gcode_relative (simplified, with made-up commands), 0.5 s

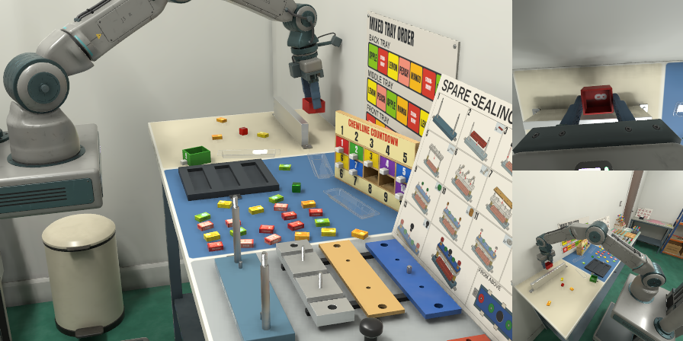R 732 202 84, 16 0 -99, 3 -100 0, 53. Base. Camera 205 -1472 558, 20 91 -36, 97 -22 -3

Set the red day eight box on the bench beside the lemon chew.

G91 G1 X-33.4 Y-23.5 Z32.2 A-0.8 B1.9 C25.2 S48.1
